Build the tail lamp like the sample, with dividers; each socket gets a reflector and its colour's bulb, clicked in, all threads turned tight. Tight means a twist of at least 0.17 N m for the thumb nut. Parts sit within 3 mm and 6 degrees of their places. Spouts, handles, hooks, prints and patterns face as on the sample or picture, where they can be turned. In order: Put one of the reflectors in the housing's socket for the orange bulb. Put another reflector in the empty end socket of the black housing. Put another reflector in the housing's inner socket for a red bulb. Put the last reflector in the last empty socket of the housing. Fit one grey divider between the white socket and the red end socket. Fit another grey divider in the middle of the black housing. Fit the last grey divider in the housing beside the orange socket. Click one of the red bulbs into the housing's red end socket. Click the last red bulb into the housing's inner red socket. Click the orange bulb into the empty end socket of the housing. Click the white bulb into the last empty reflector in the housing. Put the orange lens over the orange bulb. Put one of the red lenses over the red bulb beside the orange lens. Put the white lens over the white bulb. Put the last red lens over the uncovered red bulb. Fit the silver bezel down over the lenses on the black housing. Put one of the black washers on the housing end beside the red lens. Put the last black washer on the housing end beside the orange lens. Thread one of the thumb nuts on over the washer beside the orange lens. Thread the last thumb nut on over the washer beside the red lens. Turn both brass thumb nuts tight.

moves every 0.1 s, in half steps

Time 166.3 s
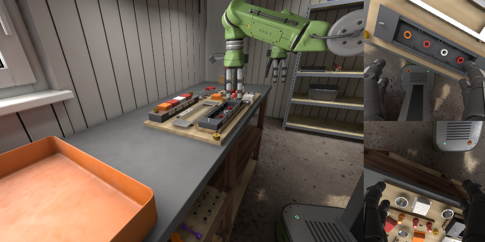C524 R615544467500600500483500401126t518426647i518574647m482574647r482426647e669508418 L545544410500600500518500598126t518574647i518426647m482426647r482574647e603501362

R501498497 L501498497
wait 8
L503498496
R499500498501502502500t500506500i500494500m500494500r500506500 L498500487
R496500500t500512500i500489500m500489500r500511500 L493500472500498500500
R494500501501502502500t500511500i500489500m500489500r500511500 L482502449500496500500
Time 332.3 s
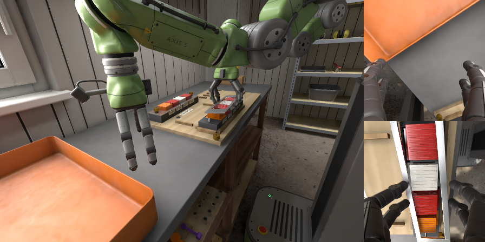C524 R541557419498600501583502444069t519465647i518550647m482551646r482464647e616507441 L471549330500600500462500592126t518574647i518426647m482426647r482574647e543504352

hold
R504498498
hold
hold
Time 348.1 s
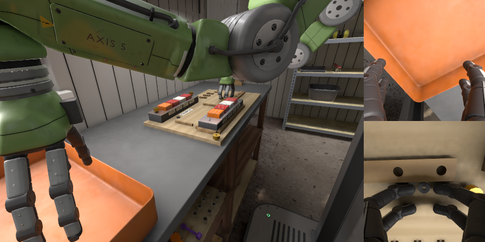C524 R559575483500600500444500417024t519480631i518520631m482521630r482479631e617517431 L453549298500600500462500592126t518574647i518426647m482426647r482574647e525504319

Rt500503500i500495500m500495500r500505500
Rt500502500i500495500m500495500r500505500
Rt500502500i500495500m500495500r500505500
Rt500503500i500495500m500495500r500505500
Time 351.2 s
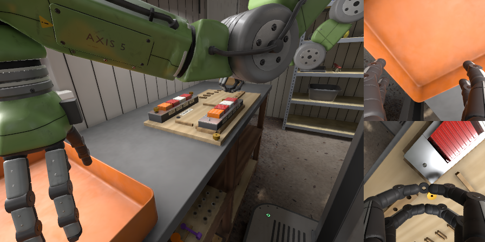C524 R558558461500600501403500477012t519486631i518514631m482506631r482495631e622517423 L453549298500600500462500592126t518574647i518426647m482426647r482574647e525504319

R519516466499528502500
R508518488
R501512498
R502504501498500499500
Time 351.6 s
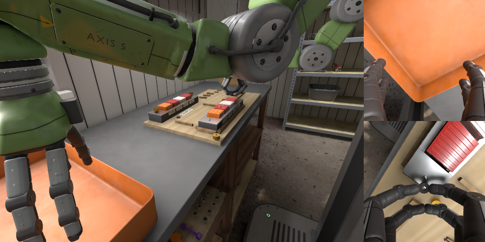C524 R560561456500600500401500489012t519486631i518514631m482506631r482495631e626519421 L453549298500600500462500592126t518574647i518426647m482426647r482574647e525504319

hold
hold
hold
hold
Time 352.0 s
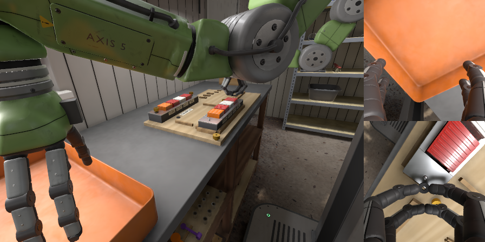C524 R560561456500600500401500489012t519486631i518514631m482506631r482495631e626519421 L453549298500600500462500592126t518574647i518426647m482426647r482574647e525504319

R501500496
R501502490
R502504486
R503504484
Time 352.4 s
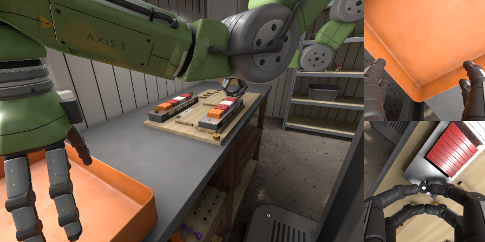C524 R560562454500600500401500489012t519486631i518514631m482506631r482495631e626519420 L453549298500600500462500592126t518574647i518426647m482426647r482574647e525504319

R503506490
R503510497
R503510500
R503510500
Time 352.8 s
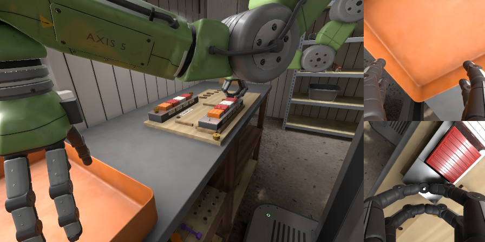C524 R560564453500600500401500489012t519486631i518514631m482506631r482495631e627520420 L453549298500600500462500592126t518574647i518426647m482426647r482574647e525504319

hold
hold
hold
R503500500t500502498i500496498m500497498r500503498
Rt500501500i500499500m500499500r500501500
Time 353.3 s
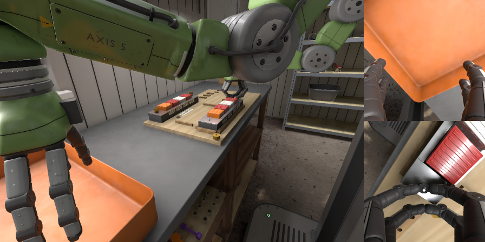C524 R560565453500600500401500489012t519486631i518514631m482506631r482494631e628520420 L453549298500600500462500592126t518574647i518426647m482426647r482574647e525504319

Rt500499500i500501500m500501500r500499500
Rt500498500i500502500m500502500r500498500
R503496503t500497500i500503500m500502500r500498500
R503492503t500494499i500507499m500510499r500489499
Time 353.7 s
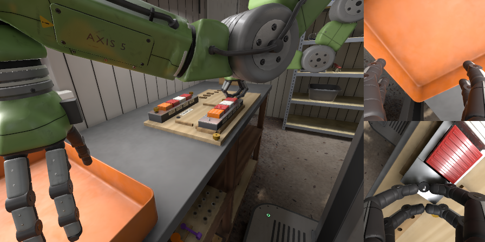C524 R560565453500600500401500489015t519484631i518515631m482508631r482492631e627520420 L453549298500600500462500592126t518574647i518426647m482426647r482574647e525504319

R503484500t500491499i500510499m500514499r500485499
R501476498500498500500t500495499i500507499
R491470495500482500500t500498500i500502500
R479470490500462500500
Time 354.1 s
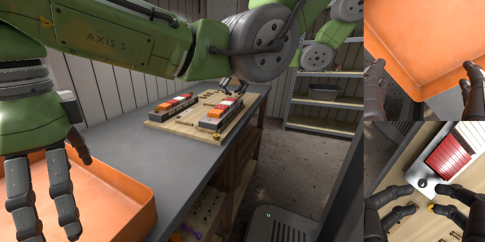C524 R559560452500600500401500484030t519477630i518523630m482521630r482479630e626519420 L453549298500600500462500592126t518574647i518426647m482426647r482574647e525504319

R471482485500440500500i500499500
R463494482500424500500
R460498479499418502500
R459498480499416502500
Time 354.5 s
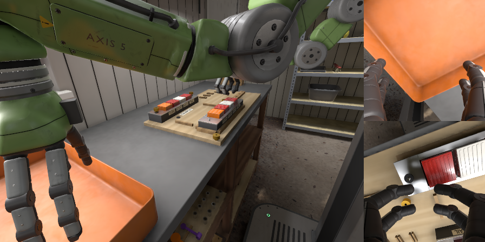C524 R550558448500600500428500430029t519478631i518522631m482522630r482478631e620516422 L453549298500600500462500592126t518574647i518426647m482426647r482574647e525504319

R459500480499416502500
R462500480500416500500
R462498480500414500500
R460498482499414502500
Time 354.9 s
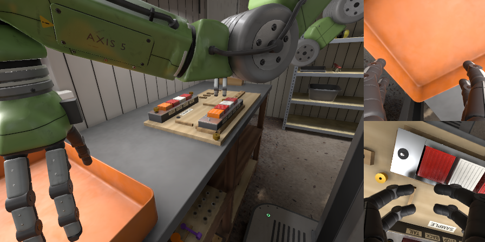C524 R542558444501600500477500403029t519478631i518522631m482522630r482478631e613514423 L453549298500600500462500592126t518574647i518426647m482426647r482574647e525504319

R459498480499416502500
R460498479499418502500
R462498480499416502500
R460498482500416503500
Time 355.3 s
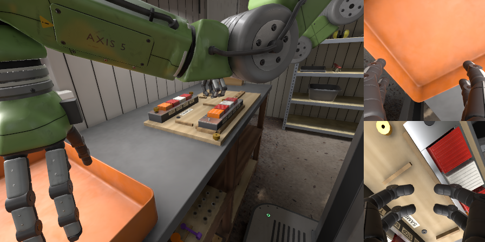C524 R531558439501600500547499412029t519478631i518522631m482522630r482478631e606511424 L453549298500600500462500592126t518574647i518426647m482426647r482574647e525504319

R460498482500416503500
R460498479500416500500
R460498479500416500500
R462498480499416502500
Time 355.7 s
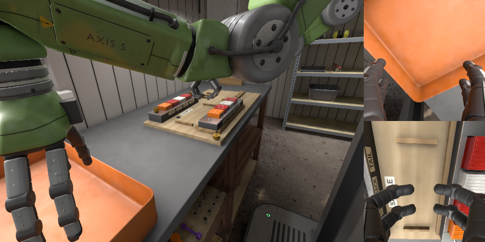C524 R522558434501600500590499457029t519478631i518522631m482522630r482478631e598507423 L453549298500600500462500592126t518574647i518426647m482426647r482574647e525504319

R460498482499416502500
R460498482500416503500
R462498480500416503500
R462498480499416502500
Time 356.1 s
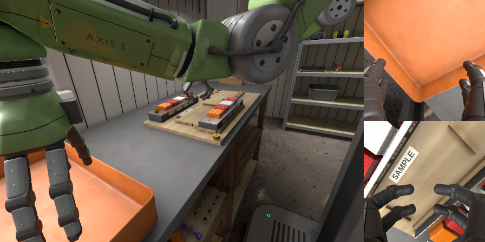C524 R512558430501600500598499520029t519478631i518522631m482522630r482478631e590503422 L453549298500600500462500592126t518574647i518426647m482426647r482574647e525504319

R460498479499416502500
R460498482499418502500
R460500482499416502500
R462506480500416503500
